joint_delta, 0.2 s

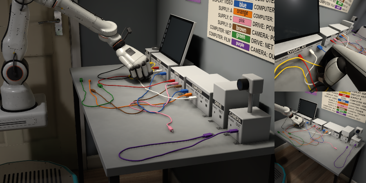R joints 0 5 118 -57 35 97, 661 -55 799, 32 20 -93, 48 -88 -2, 0, tips 24 57 156, 26 76 158, 9 61 105, -14 57 94, -30 56 85. Torso joints 290. Base. Camera 189 -1816 1327, 23 92 -31, 97 -24 -1

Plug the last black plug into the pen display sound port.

R500500500500500501500t501505497i501494497m500500496r500500496l500500497 B500500500
